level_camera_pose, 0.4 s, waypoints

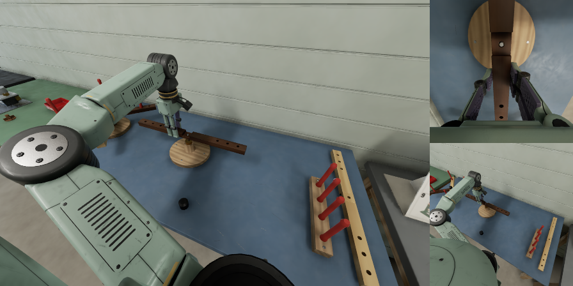R -161 390 513, -1 100 0, -38 0 -93, 31. Base. Head 23 42. Camera 504, 0 67 74, 100 0 0
R460597378499600500462500407031 B500500500 E500500

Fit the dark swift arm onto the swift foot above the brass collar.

R460600378500600500462500407020
